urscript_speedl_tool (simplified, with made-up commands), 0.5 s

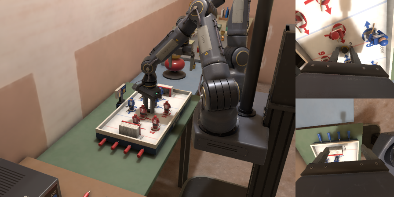R 173 564 1405, 0 100 0, 91 0 -41, 103. L 8 691 1183, 0 100 0, -66 0 75, 35. Base. Camera 746, 0 47 88, 100 0 0

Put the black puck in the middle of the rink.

right: speedl(in_tool([0.000, 0.000, 0.000, 0.00, 0.00, 0.00]), a=5)
right: rq_move(15)
left: speedl(in_tool([0.001, 0.000, -0.113, 0.00, 0.00, 0.00]), a=5)
left: rq_move(173)
set_base([0.000, 0.000, 0.000])
